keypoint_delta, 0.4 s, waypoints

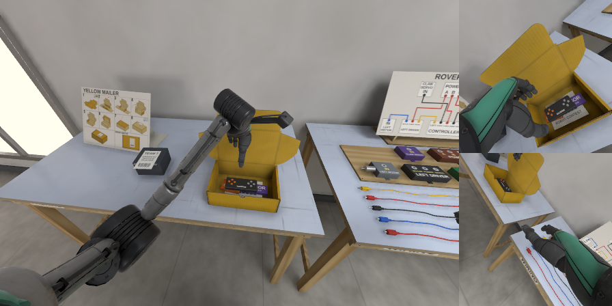R 503 351 95, -3 100 8, -36 -8 93, 42, tips 74 82 88, 26 135 105, 4 144 111, -16 131 110, -35 108 100. L 36 340 402, 0 100 -1, -14 -1 -99, 70, tips 15 -4 125, 21 -90 126, 4 -89 125, -12 -90 122, -27 -92 108. Base. Head 8 35. Camera 1345, -1 64 77, 100 1 0

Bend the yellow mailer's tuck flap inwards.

R496502503495499513503501489t482522486i501509491m500509491r498513488l495514486 L501497499499501507499500498t500498500i500502500m500503500r500502500l500502501
